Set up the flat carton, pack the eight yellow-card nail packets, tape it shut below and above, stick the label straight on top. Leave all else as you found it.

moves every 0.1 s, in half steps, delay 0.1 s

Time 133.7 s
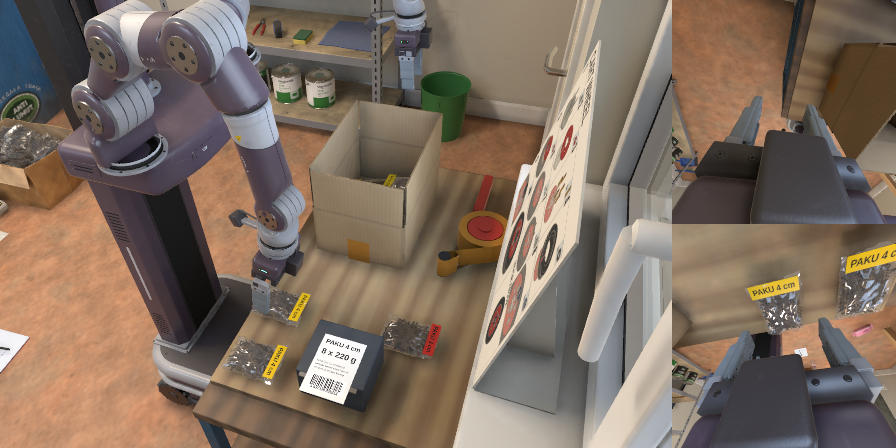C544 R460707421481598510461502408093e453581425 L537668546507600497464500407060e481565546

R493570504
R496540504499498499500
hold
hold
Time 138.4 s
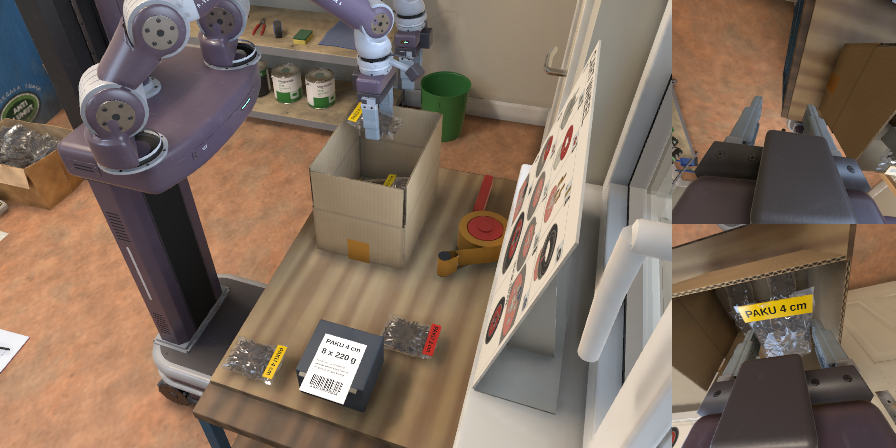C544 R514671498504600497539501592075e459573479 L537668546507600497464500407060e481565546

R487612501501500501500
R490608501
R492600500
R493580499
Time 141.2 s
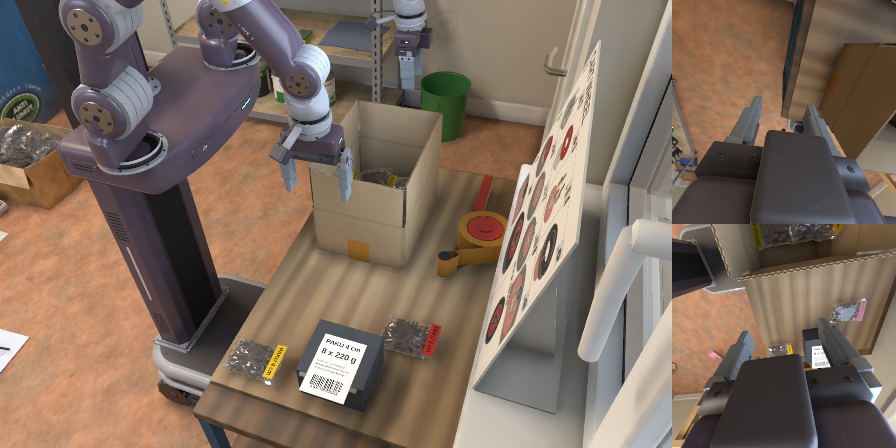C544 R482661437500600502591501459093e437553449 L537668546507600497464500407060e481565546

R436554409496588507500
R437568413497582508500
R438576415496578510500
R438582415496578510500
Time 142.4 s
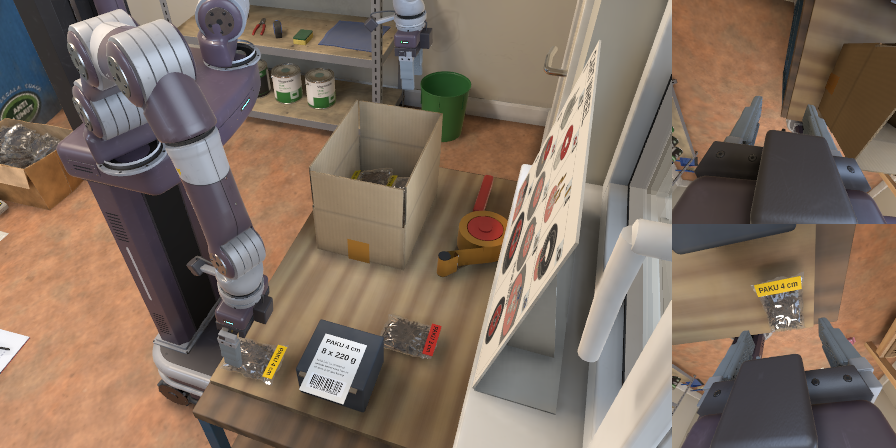C544 R451701391488599507466502406093e440580409 L537668545507600497464500407060e481565546

hold
hold
R496542501500498500500
R493582501
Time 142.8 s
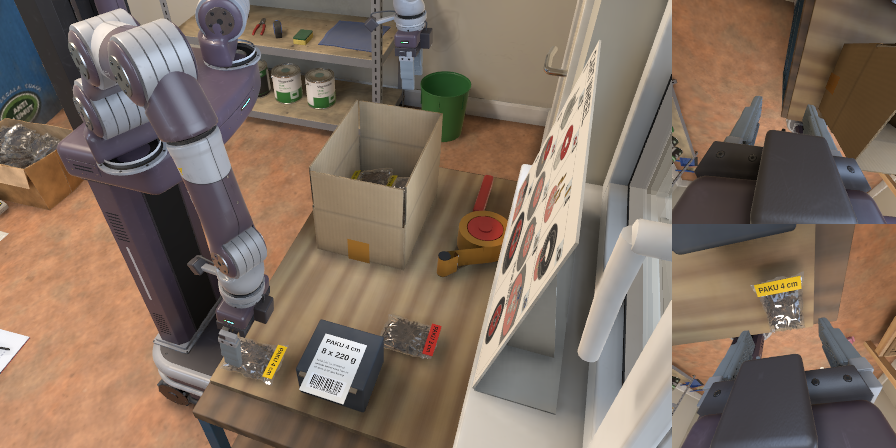C544 R451702391488599506466502406093e440580409 L537668546507600497464500407060e481565546

R492588500500498500500
R493570501
R494538503
R497512503
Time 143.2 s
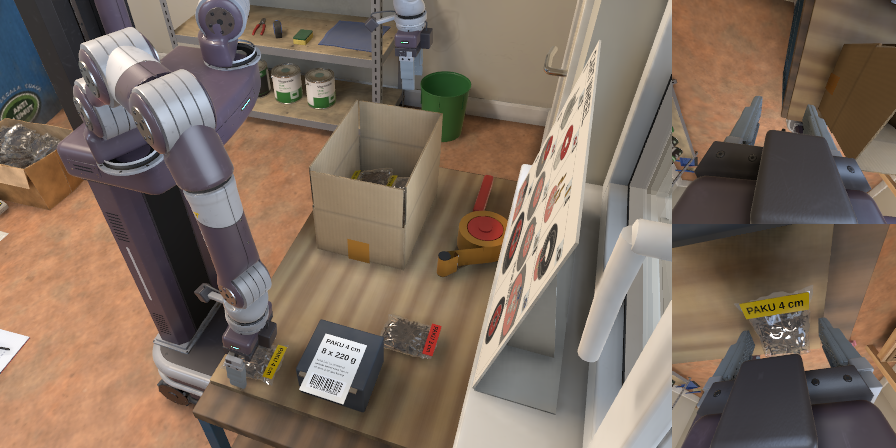C544 R450719391487599507467502406093e444594404 L537668545507600497464500407060e481565546

hold
R499498501499500499492
hold
R499498501500500500492
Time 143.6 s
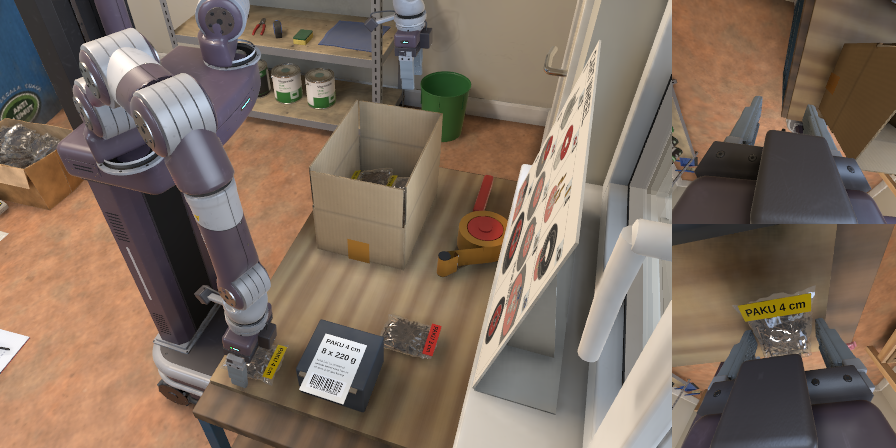C544 R450719391488599506467502406085e444595403 L537668546507600497464500407060e481565546

hold
R499498501500500500492
hold
hold
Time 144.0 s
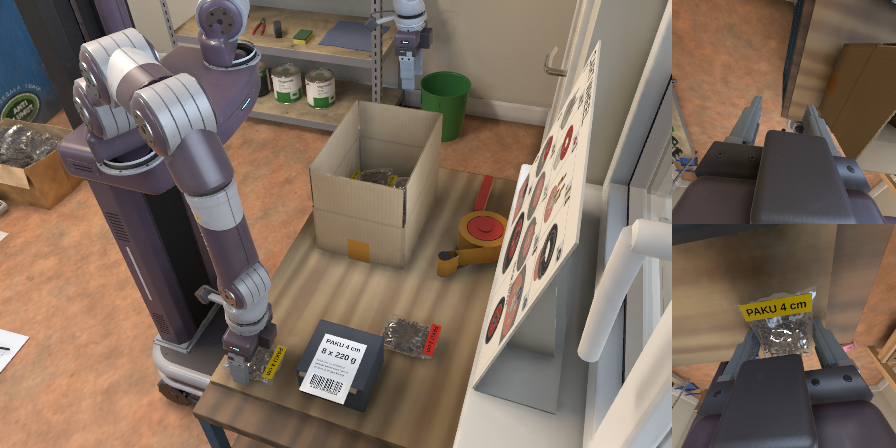C544 R450719392487599506467502406075e444595403 L537668546507600497464500407060e481565546

hold
R501458499500498500492
R506418503500494500500
R517402520501474499500
R527402541501450496500
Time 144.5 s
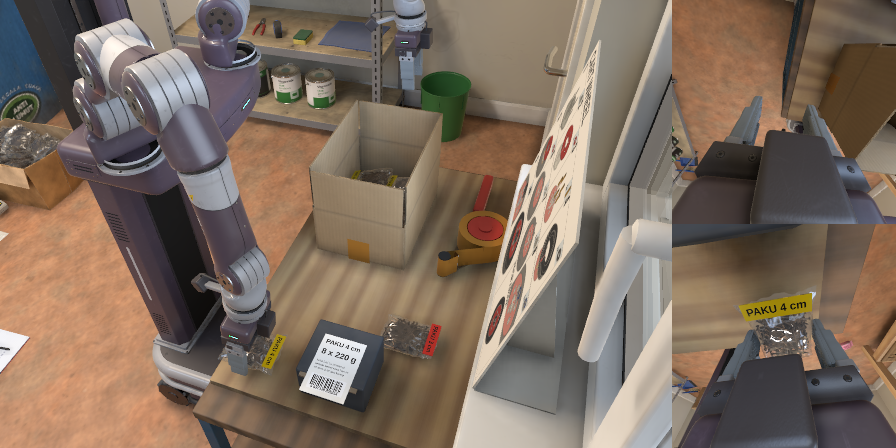C544 R451709392487599505471502404075e443588406 L537668545507600498464500407060e481565546

R539402560504426493500
R548404574506410494500
R550406580506402494500
R550406580506402492500
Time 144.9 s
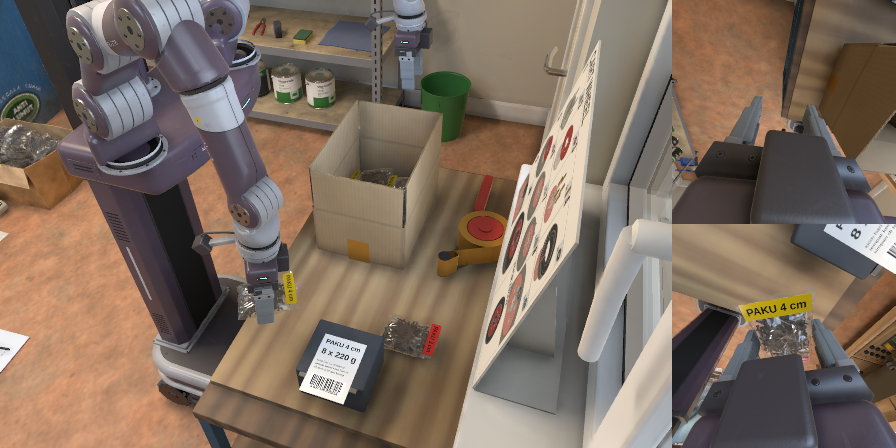C544 R460689405490599501528504404075e442570421 L537668546507600498464500407060e481565546

R549406581506402492500
R549408581506402492500
R552416581504402493500
R555428581503404494500
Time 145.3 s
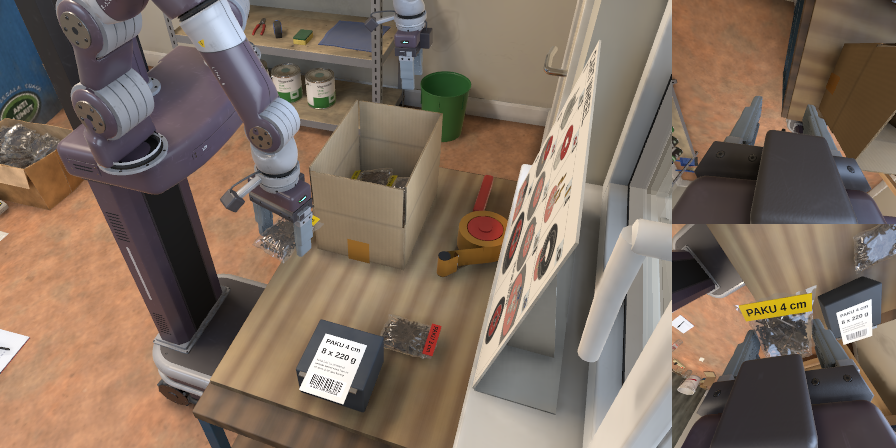C544 R470669422496600499585503447075e437557438 L537668546507600497464500407060e481565546

R559444585501402493500
R563460590499400493500
R567478594496400493500
R570490597493400493500
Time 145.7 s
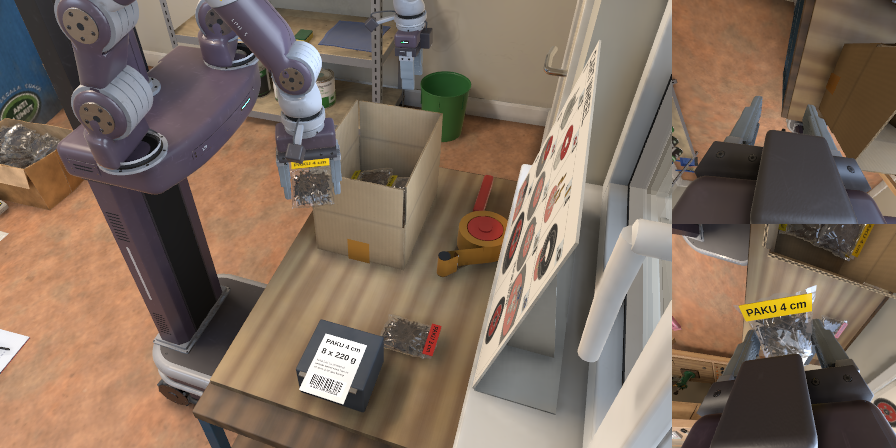C544 R483659440501600496598500518075e434552450 L537668546507600497464500407060e481565546

R570496597493402490500
R569500598496404493500
R560502601500412506500
R549502595503424514500
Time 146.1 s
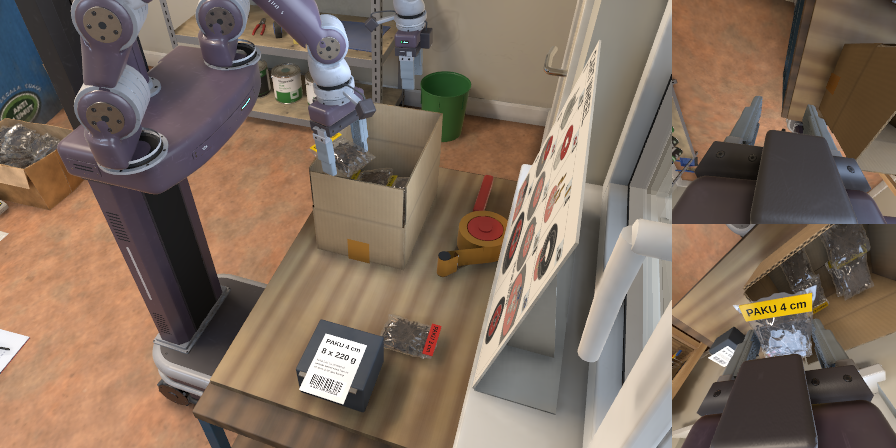C544 R498660461507600495563499578075e441555459 L537668546507600497464500407060e481565546

R526502561504454510500
R508500523504482504500
R499496501
hold
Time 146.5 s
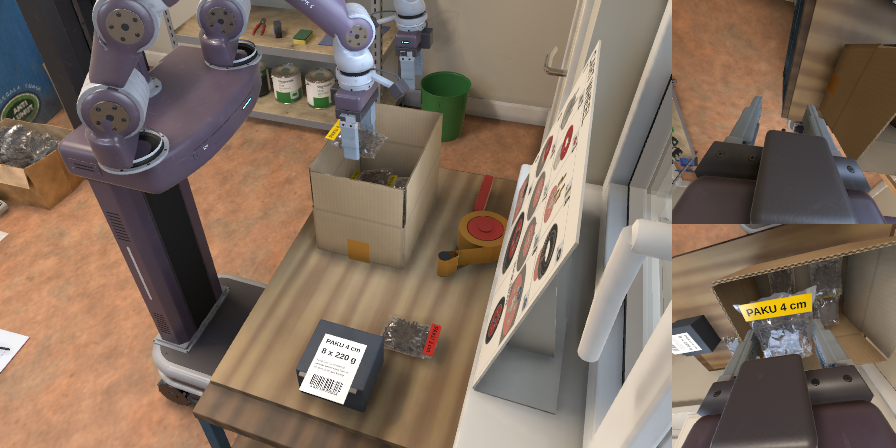C544 R503661472501600498538501592075e448560464 L538669546507600497464500407060e481565546

hold
hold
R493554501
R489612503
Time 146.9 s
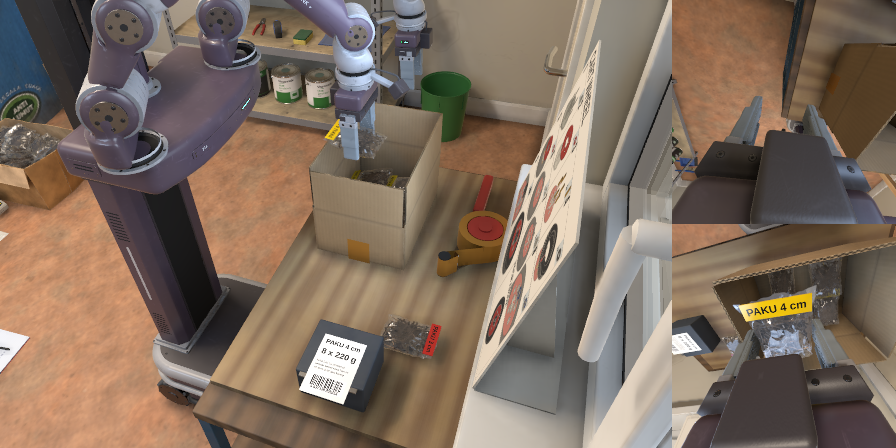C544 R504661472501600499538501592075e448560464 L537668546507600497464500407060e481565546

R486634503
R489628503
R489622503
R489614500
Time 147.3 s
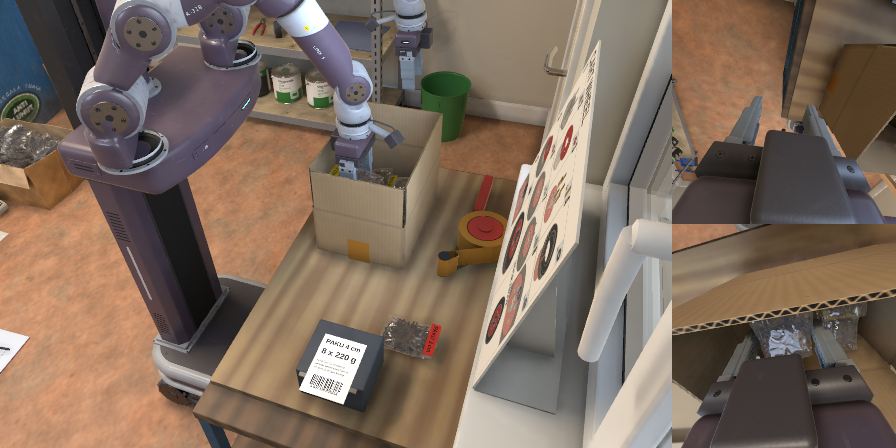C544 R501690472500600498539501592075e459573467 L538668546507600497464500407060e481565546

R490594501
R493568501500500497515
R496536499
R499512499
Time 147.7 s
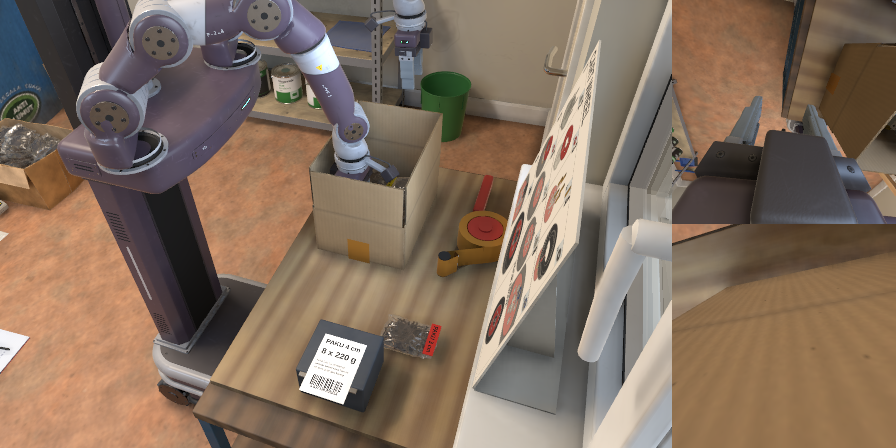C544 R500708472501600498539501592090e467587468 L537668546507600497464500407060e481565546

hold
hold
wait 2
R500446497 L509466463
R503396497 L518438424499500499492
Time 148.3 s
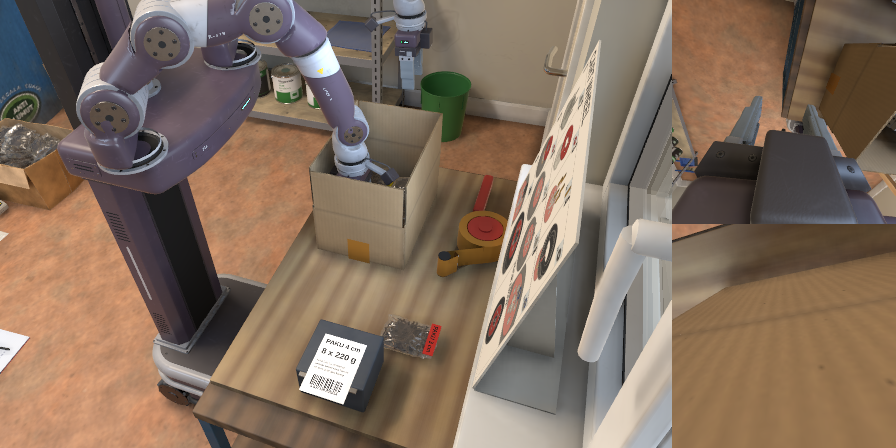C544 R500709472501600498538501592090e468589468 L537668546507600497464500407060e481565546

R503372497 L506444395
R503372497 L490470378499502499490
R507368501 L478488373497502497500
R508368500500502503500 L474496371497502497491
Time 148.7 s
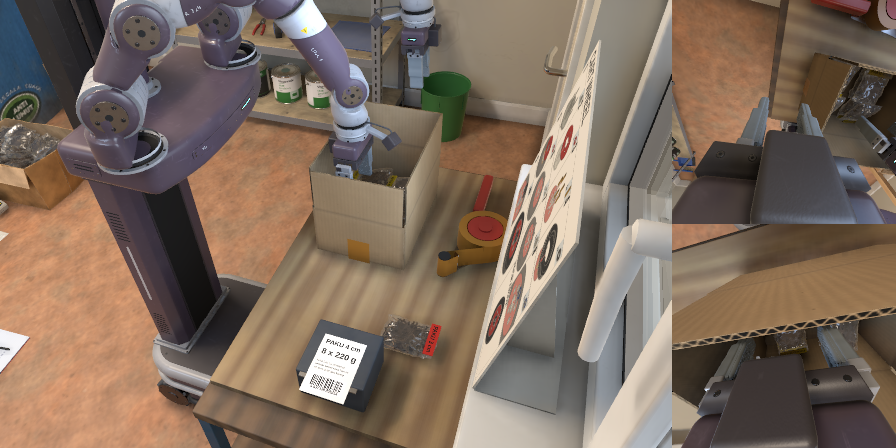C544 R501684472502600498538500592090e458571466 L539659525508600497464500407042e478562537

R507382493500510503500 L473500373497502497500
R502404479501526501500 L474506377497502497497
R492442452501556501500 L485530397
R482478425501582501500 L505554425
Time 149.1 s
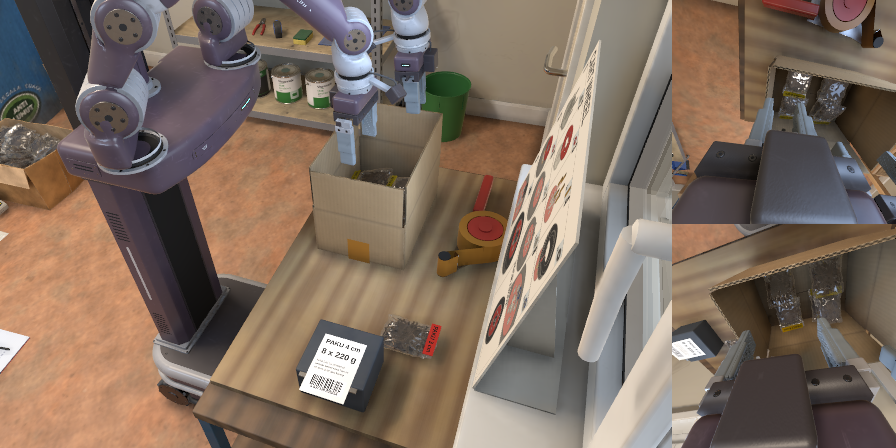C544 R503660471502600499547500588090e447559464 L534659499510599496462500407030e476563525

R478500409501596501500 L536558448
R478508406503600503504 L554540464
R479510416501596501500 L516492493
R481508429501590501500 L467446518496500496500
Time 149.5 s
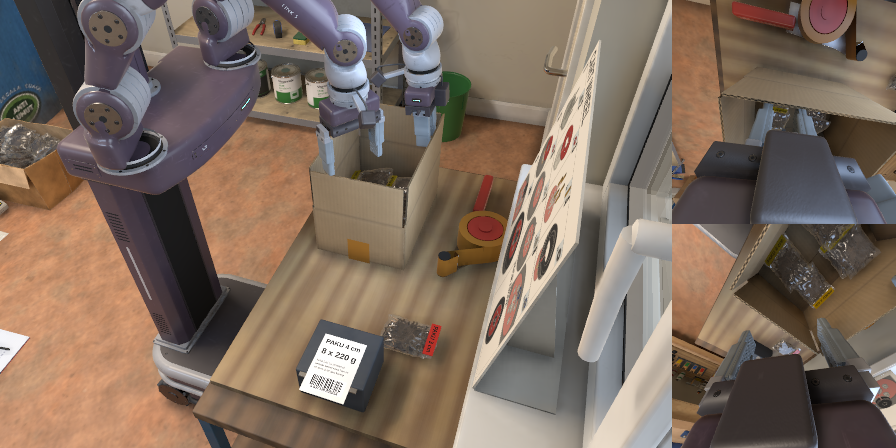C544 R499658453500600500591500541090e445557455 L540669486509600496462500407030e485574517

R483506443500592500496 L452436539486498497500
R488506453501596499492 L461450552476498501500
R497506463503600497493 L487474564465496504500
R504506470504606496492 L505490571453494504503
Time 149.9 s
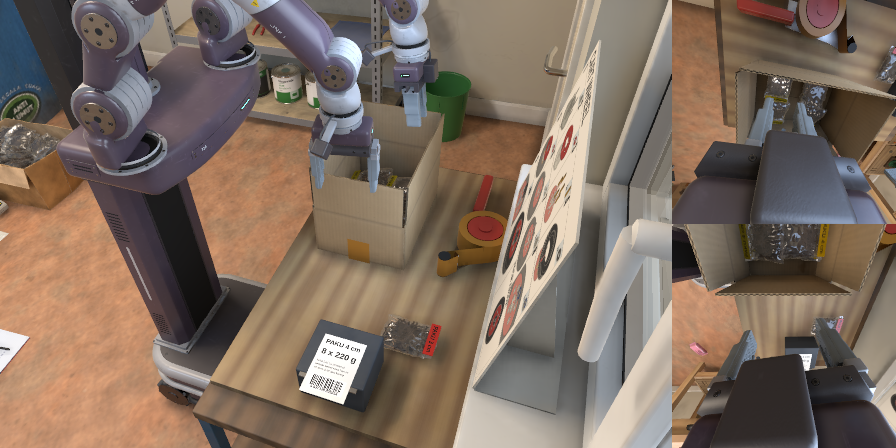C544 R496660440500600502596500472086e444558449 L533659493511598486463491408030e476563525

R509506477503610494492 L512498569448494504500
R509504486503610494492 L511502557446494502540
R509502492503608494493 L504512527446494502540
R509502494501604493492 L497524500452494502531
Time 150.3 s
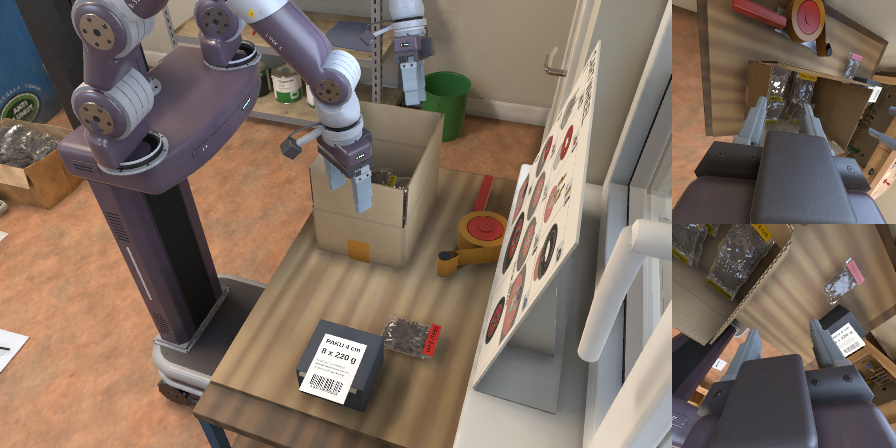C544 R498662435505600502546499411070e444558446 L535658506509587452467457416063e477564541

R509504494501602493492 L497518491470496501500
R507504493504594493500 L499506496
R504500482504560496500 L499498499
R502500470501522493497
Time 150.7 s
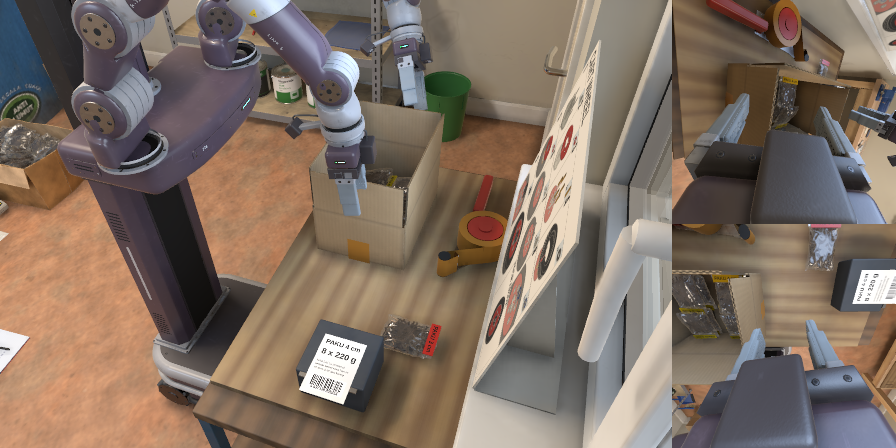C544 R501663434509600497473500404060e444559447 L535662506510574433470438427094e481570545

R509504469492502466500
R516508473481500438497
R514506477475500426500e469492503
R513502479474500422496e493512496
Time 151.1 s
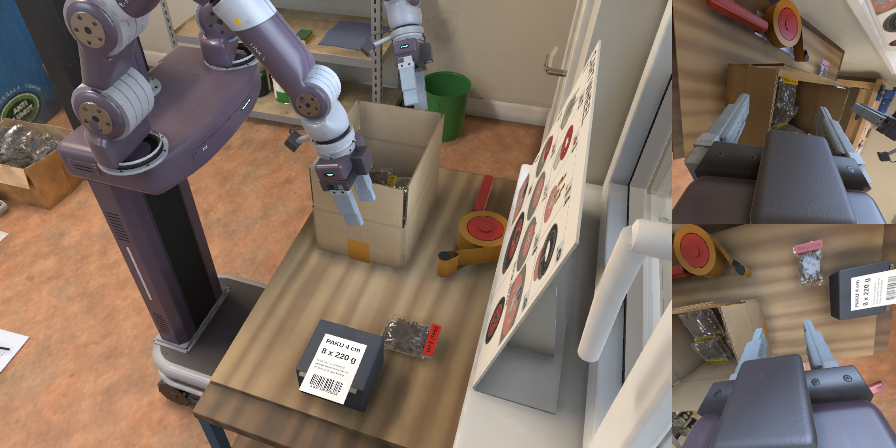C544 R503664427532594491464503407054e440557446 L536662506510574433470438427094e481570545

R513500476472500421500e520536483
R513500476472498423496
R510502476476490431500
R506504480485480439497
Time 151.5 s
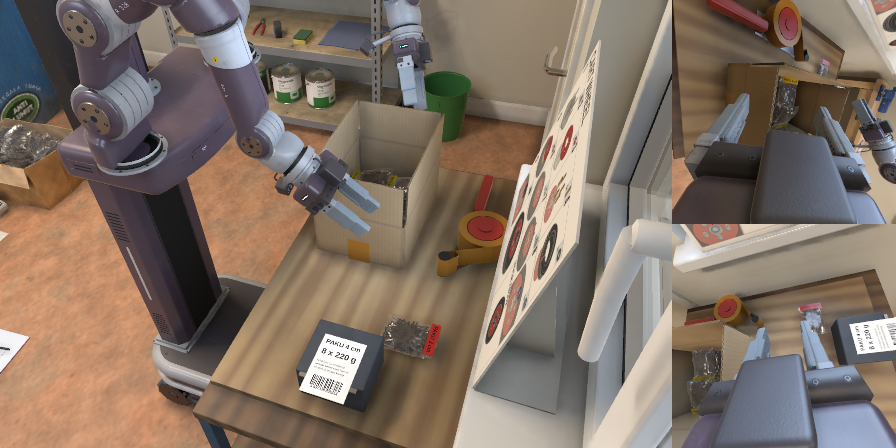C544 R507665422577559476466505406046e443564443 L535662506510574434470439427094e481570545

R503508492503456458500
R501508501517434475497
R497508506521424482500
R491508511517422486500
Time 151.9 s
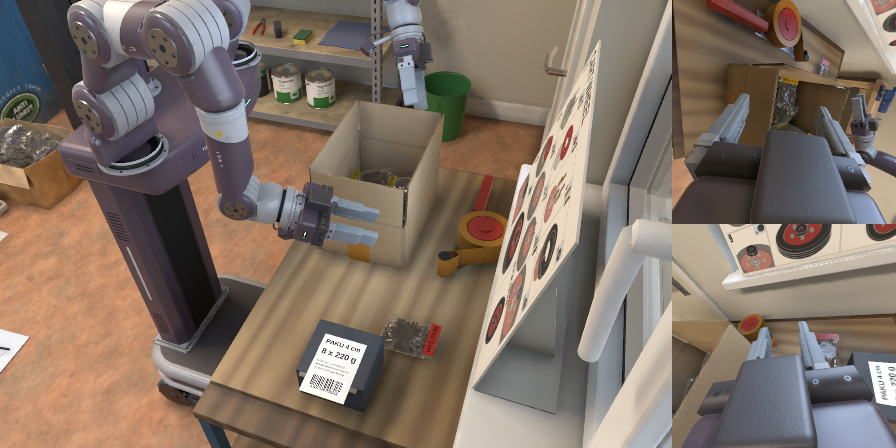C544 R509667420595529509505516401040e445583418 L535662506510574434470439427094e481570545

R491514534503420492500
R492520558486422494500
R495520569480422494500
R495520569477424494500
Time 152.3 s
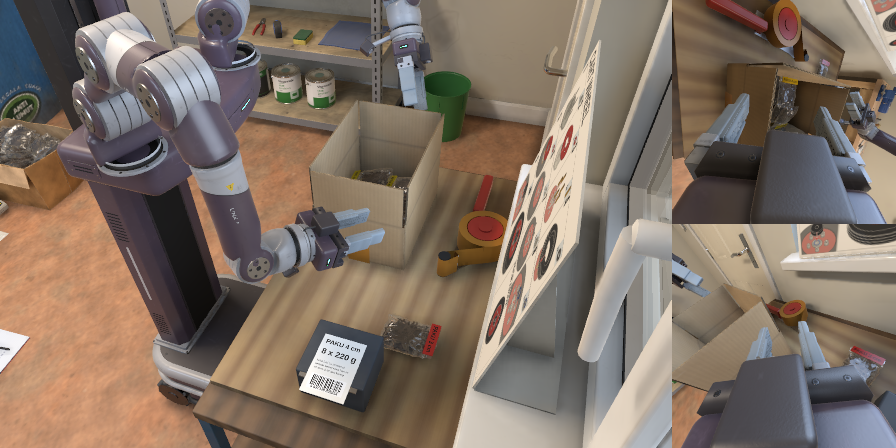C544 R508670427580524555553515416040e446590410 L535662506510574434470439427094e481570545

R494522565477424494500
R494520557480430494500
R495512535489456497500
hold
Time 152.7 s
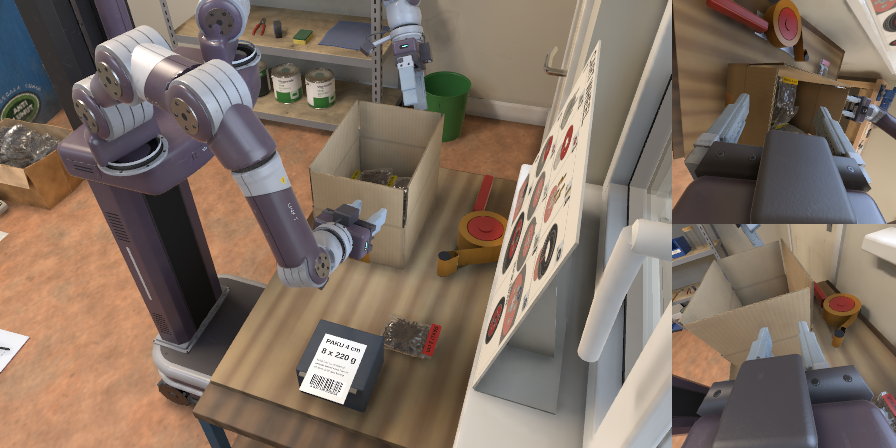C544 R507675441541532585590502456040e455597413 L535662506510574434470439427094e481570545

R497498503499498499500
hold
R499498504 L496498496
R508496523 L490500476501500499500
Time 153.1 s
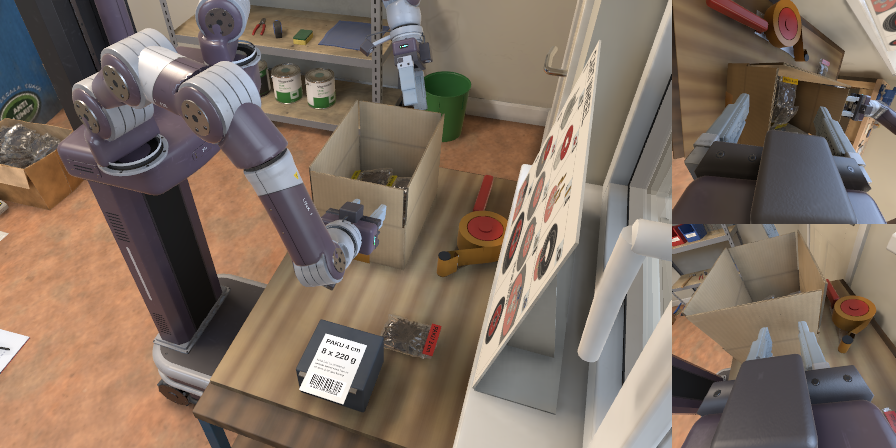C544 R507675442536533587593500462040e456598414 L535662506510574434470439427094e481570545

R515496541 L482500453506500497500
R515500547499502501500 L476504445516502496500
R514504543 L475510449524504493500
R512506535497500500500 L475516452527504493500
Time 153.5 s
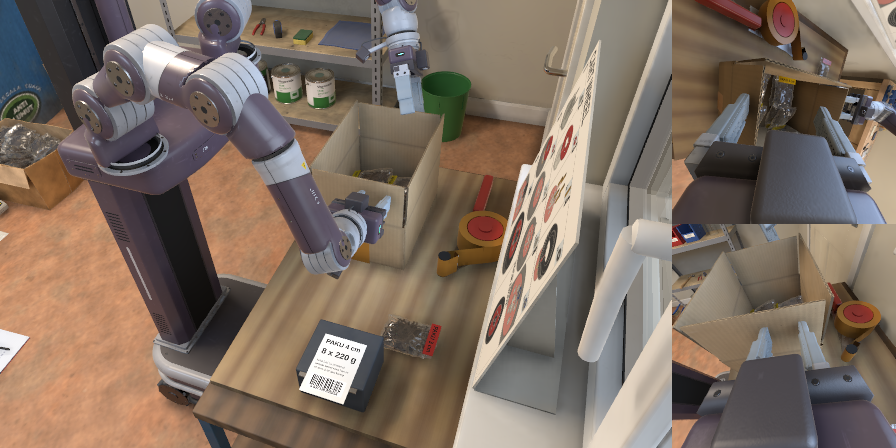C544 R510675449536534587592501462040e459596418 L533662498511578438469444424094e478568540

R513510530 L475522452528502495500
R510512527499500501500 L476530453527502496500
R510514527499502501500 L478536457527502496500
R510518524497502500500 L480544463527502496500
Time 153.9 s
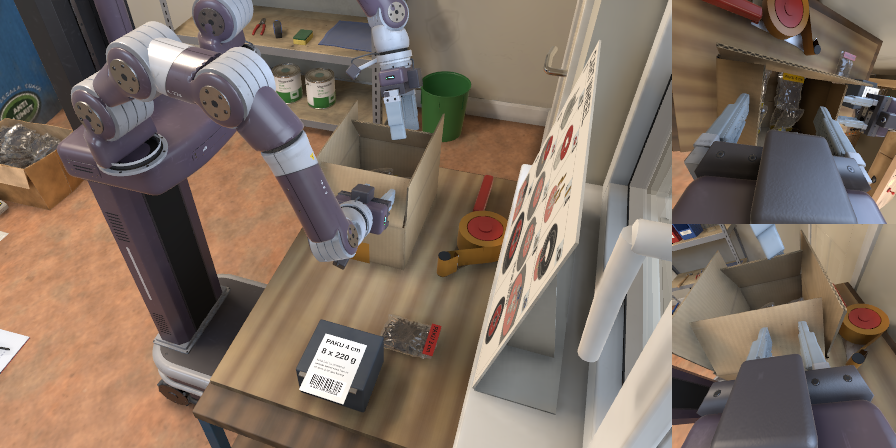C544 R512677455535536587593501462040e461597422 L528667488514589456465463414094e475566530

R510520524 L483548469527502496500
R508524523499500501500 L486552474525502495500
R508526520 L487556479524502496500
R507528518497502500500 L492560483525500497500
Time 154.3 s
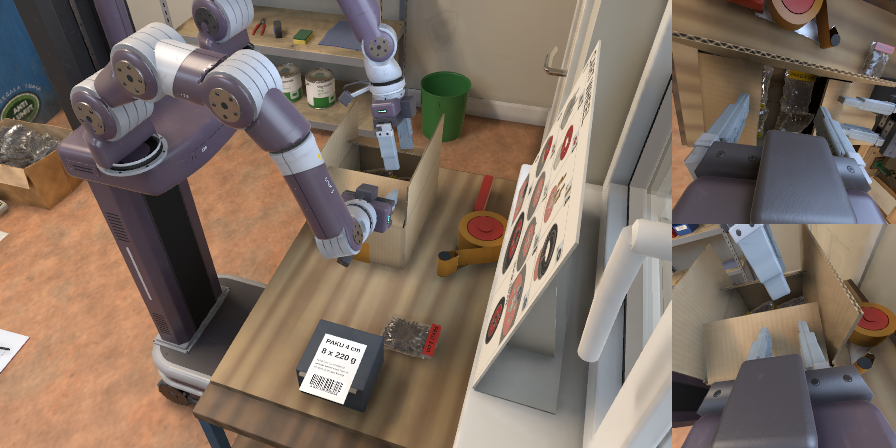C544 R514681459535537586593501462040e463600424 L525677481517595475462483409094e478568518

R499526507496504501492 L494560489524500496500
R471498467493510504500 L497538494516500496500
R435464432490518507492
R403446430489522506492 L497502500
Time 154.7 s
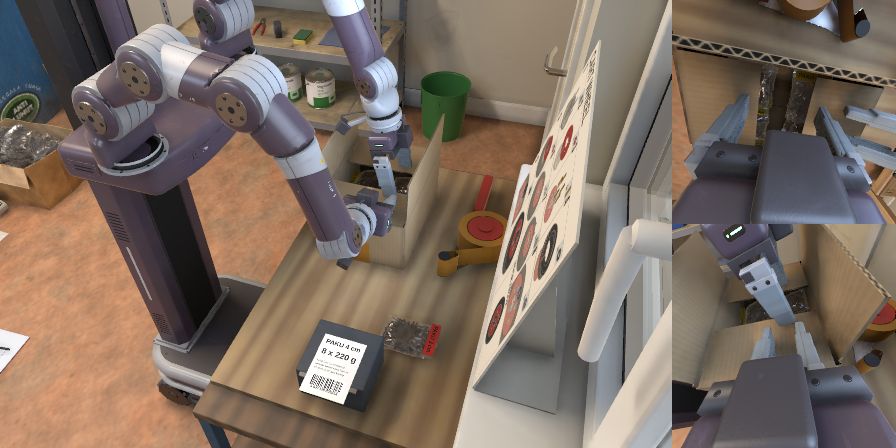C544 R513685459537540584591501459032e463600424 L524688478520598491462499408094e481575508

R383448450489522508492
R376452485489522508492
R374456517489522508495
R377466543489522508500
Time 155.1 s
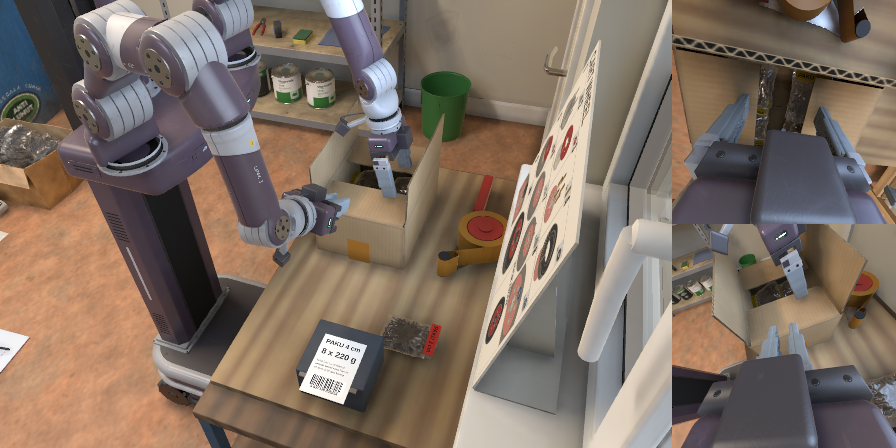C544 R490674448549549572582501443016e445580419 L524688477520598491462500408094e481575508

R389476556489520508500
R423486567
R463494576
R508502579501500501500
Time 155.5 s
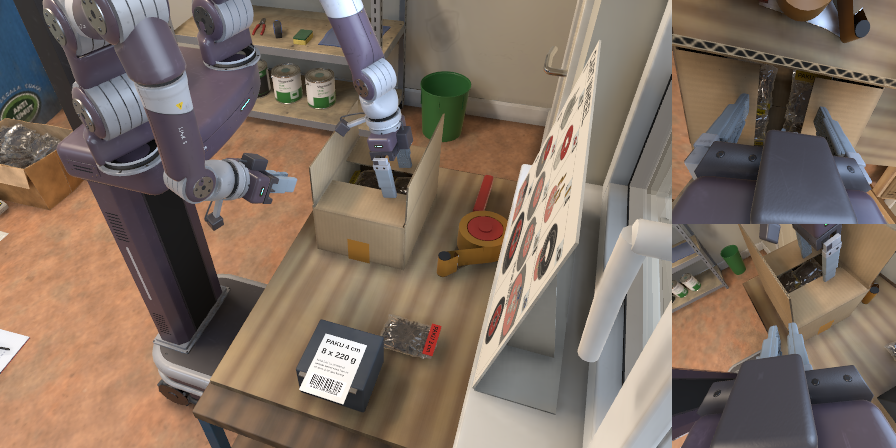C544 R468669459556557561573500432014e431567428 L524688477520598491462500408094e481575507

R542506574
R560504541
R564500505500498500500
R558502485
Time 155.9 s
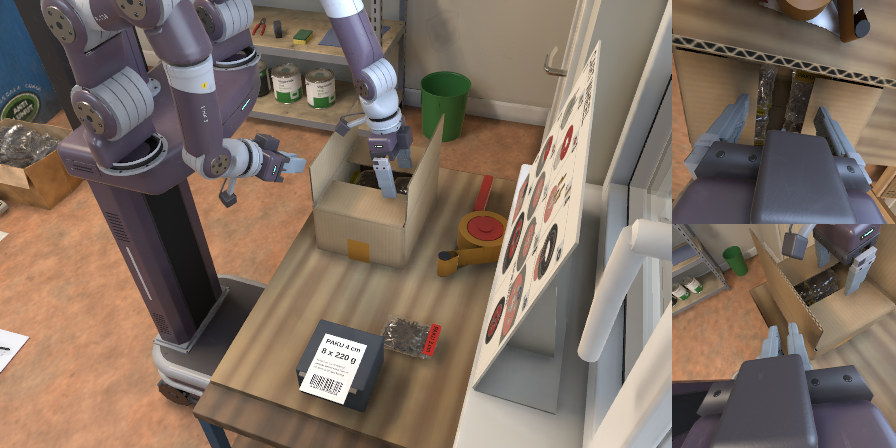C544 R474670472555557561573501432014e437568439 L524688477520598491462499408094e481575507

R548506481
R544512482
R544518482
R544524482
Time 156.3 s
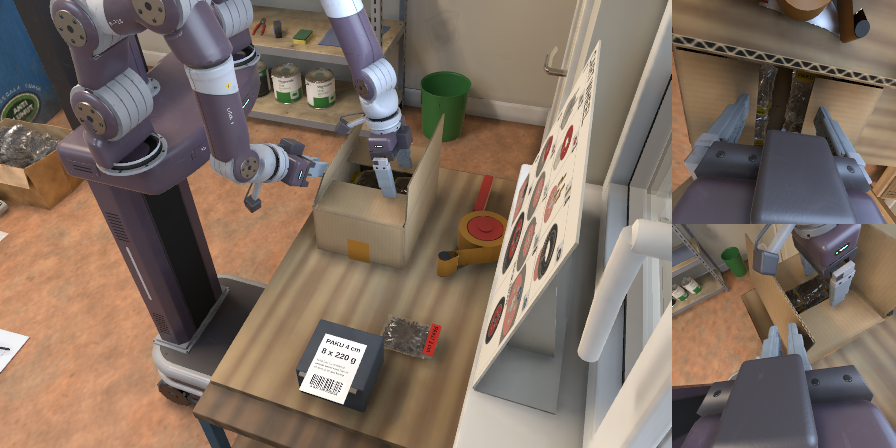C544 R485671469554557561574502433014e443570438 L524688477520598491462500408094e481575507

R540530483
R535532485
R534536486
R527540487
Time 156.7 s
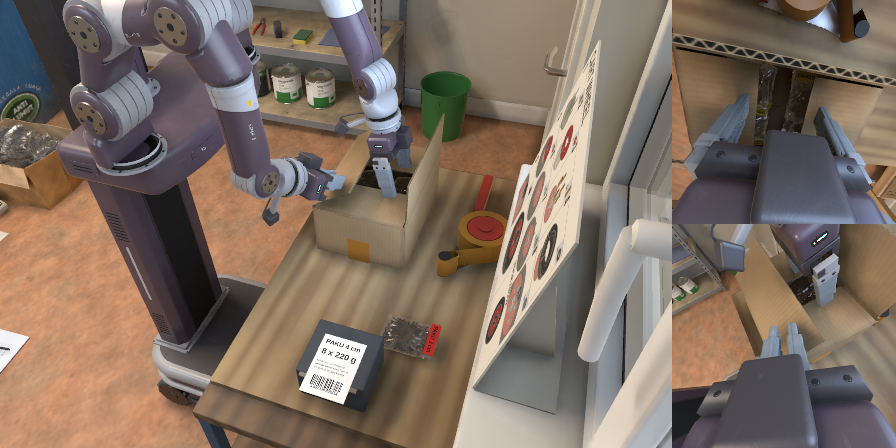C544 R492678466554557562574502433013e449577435 L524688477520598491462499408094e481575508

R520542492
R511528494
hold
hold
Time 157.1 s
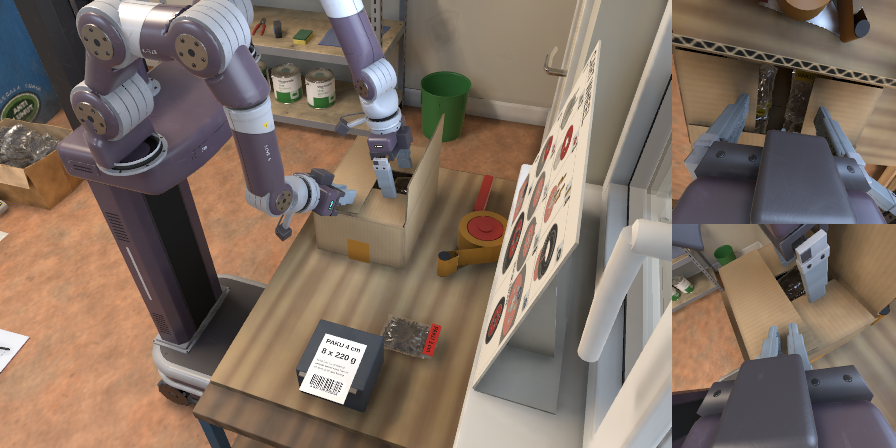C544 R497685464555557562574501433014e453584433 L524688477520598491462499408094e481575507

hold
L469488520503500506500
L438474533506500514500
L415482545508500520500
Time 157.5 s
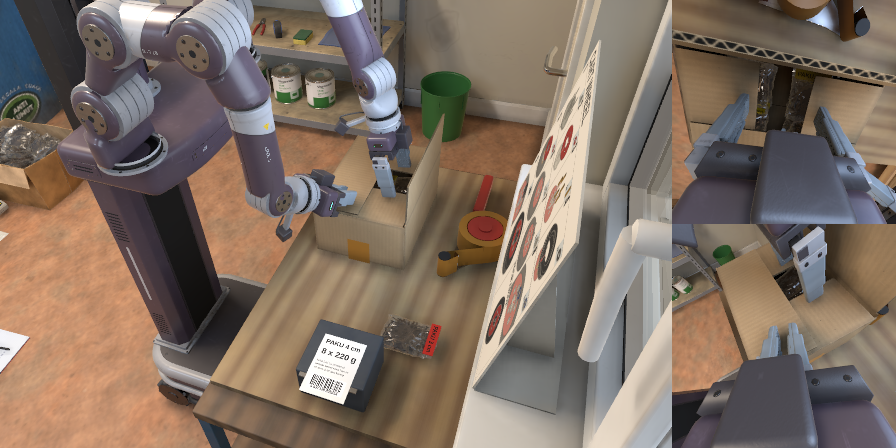C544 R497685464555557561574501433014e453584433 L522687479519598492462500408094e480574508

R496496496500500500506 L413498546508500520500
R502478465506490497500 L442516532506500514500
R510456431511478492527 L476526515
R533444408513472490500 L490522507
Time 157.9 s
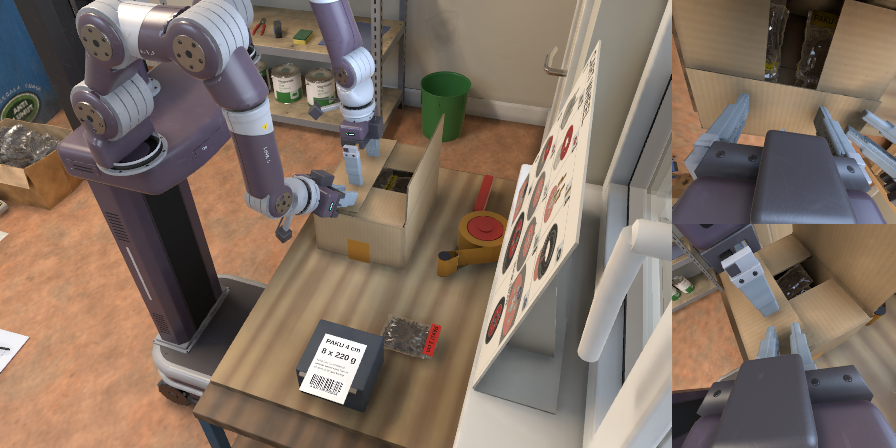C544 R497683461554555564576501435020e452584430 L506686486507600496461499408094e475569510

R554442401514472492514
R576450414514472492500
R587458434513474490500
R581472474507484493500
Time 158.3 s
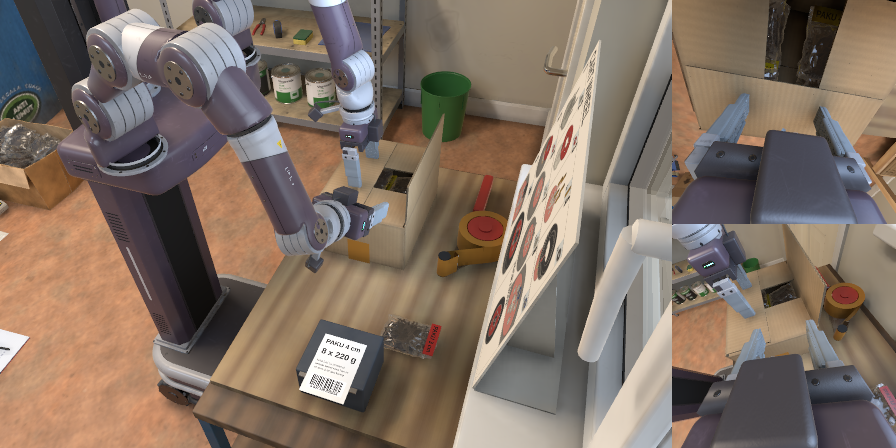C544 R509672442542544579588502452060e454588417 L506687486507600497461500408094e476569510

R565484517
R549494564
R530500588501502499500
R490502575500502500500
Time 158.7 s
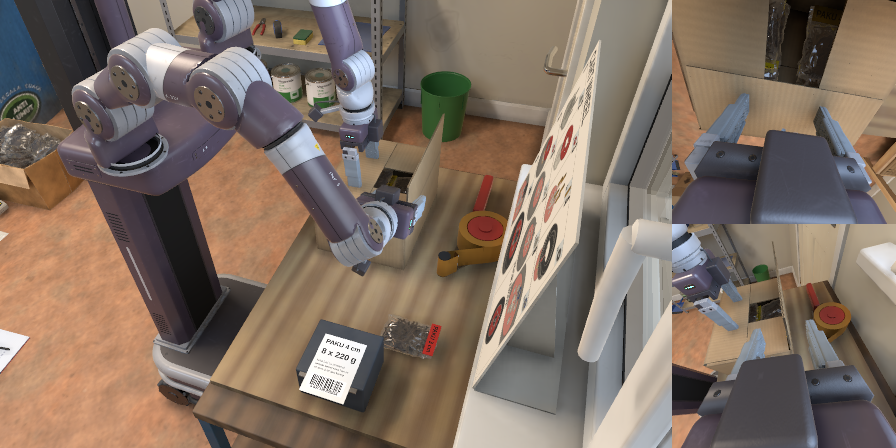C544 R523669443537541583591501459060e461595419 L506687486507600497461500408094e476569510

R452502548497502500500
R443506531493500501500
R452510522491500503500
R457518522491498506500
